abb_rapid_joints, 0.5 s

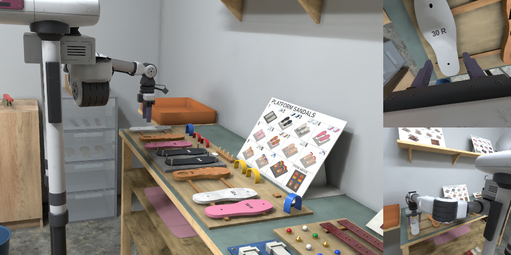R joints -100 102 99 94 78 80 10, 558 440 76, 0 0 -100, -3 -100 0, 65. Torso joints 653. Base. Camera 50 -1341 508, 37 90 -25, 93 -37 6
MoveAbsJ [-100.5,102.2,99.1,94.2,78.5,80.1,10.1], vmax, fine, tool0;
g_MoveTo 65.1;
Set_torso [652.7];
Set_base [0.0,0.0,0.0];

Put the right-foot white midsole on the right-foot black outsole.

MoveAbsJ [-100.3,101.6,100.0,94.2,79.7,79.1,10.1], vmax, fine, tool0;
Set_base [-0.2,0.1,0.0];
